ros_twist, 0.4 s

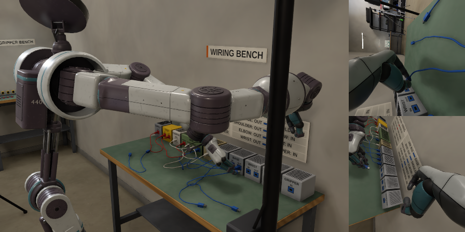R 763 -584 305, 15 -13 -98, 63 77 0, 14, tips 24 34 133, 26 83 136, 9 55 93. L 668 -333 86, 62 -36 -70, 48 88 -2, 1, tips 21 -43 153, 24 -74 155, 9 -56 79. Base. Camera -370 -1276 739, 58 77 -27, 80 -60 -2

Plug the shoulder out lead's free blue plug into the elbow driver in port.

right_twist: {linear: {x: 0.000, y: 0.000, z: 0.000}, angular: {x: 0.00, y: 0.00, z: 0.00}}
right_gripper: {position: 0.014}
right_thumb: {thumb_x: 0.000, thumb_y: 0.000, thumb_z: 0.000}
right_index: {index_x: 0.000, index_y: 0.000, index_z: 0.000}
right_middle: {middle_x: 0.000, middle_y: 0.000, middle_z: 0.000}
left_twist: {linear: {x: 0.091, y: -0.178, z: 0.012}, angular: {x: 0.01, y: -0.03, z: 0.89}}
left_gripper: {position: 0.001}
left_thumb: {thumb_x: 0.000, thumb_y: 0.000, thumb_z: 0.000}
left_index: {index_x: 0.000, index_y: 0.000, index_z: 0.000}
left_middle: {middle_x: 0.000, middle_y: 0.000, middle_z: 0.000}
cmd_vel: {linear: {x: 0.000, y: 0.000}, angular: {z: 0.000}}
